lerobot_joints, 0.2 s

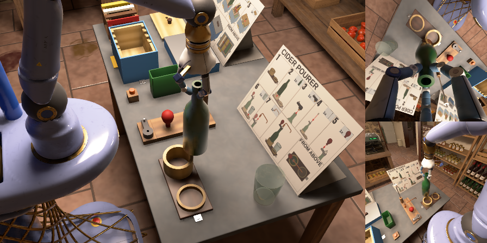R joints -1 8 -12 107 2 65 -112, 450 -64 364, 1 1 -100, -17 99 0, 22, tips 0 -17 145, 15 8 145, -20 11 145. Torso joints 590. Base. Camera 167 -788 1107, 21 63 -75, 95 -32 0
{"j1.pos": -0.8, "j2.pos": 8.4, "j3.pos": -11.6, "j4.pos": 106.6, "j5.pos": 2.4, "j6.pos": 64.7, "j7.pos": -111.5, "grip.pos": 15, "thumb_x.pos": 0.0, "thumb_y.pos": -16.9, "thumb_z.pos": 145.1, "index_x.pos": 14.6, "index_y.pos": 8.1, "index_z.pos": 145.3, "middle_x.pos": -20.2, "middle_y.pos": 11.3, "middle_z.pos": 144.8, "t1.pos": 590.2, "forward.pos": 0.0, "left.pos": 0.0, "turn_left.pos": 0.0}

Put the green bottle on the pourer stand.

{"j1.pos": -1.1, "j2.pos": 3.9, "j3.pos": -11.4, "j4.pos": 112.1, "j5.pos": 1.3, "j6.pos": 64.1, "j7.pos": -110.7, "grip.pos": 5, "thumb_x.pos": 0.0, "thumb_y.pos": 6.6, "thumb_z.pos": 131.3, "index_x.pos": -15.2, "index_y.pos": -9.5, "index_z.pos": 122.5, "middle_x.pos": 8.6, "middle_y.pos": -4.7, "middle_z.pos": 125.8, "t1.pos": 590.3, "forward.pos": 0.1, "left.pos": 0.0, "turn_left.pos": 0.0}
